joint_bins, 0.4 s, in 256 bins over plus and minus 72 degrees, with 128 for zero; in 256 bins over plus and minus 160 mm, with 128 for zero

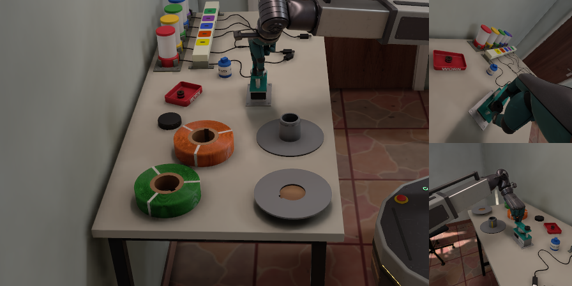R joints -14 103 165 -37 -102 87, 696 53 112, 2 1 -100, 17 -99 -1, 4, tips 14 29 121, 16 64 122, 7 32 70, -8 28 65, -17 31 57. Torso joints 489. Base. Camera 756 1606 954, 4 -82 -57, -100 0 -6

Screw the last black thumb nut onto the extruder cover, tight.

128 128 138 129 121 139 15 123 110 135 127 142 132 128 127 129 128 128 130 128 128 128 128 128 128 128
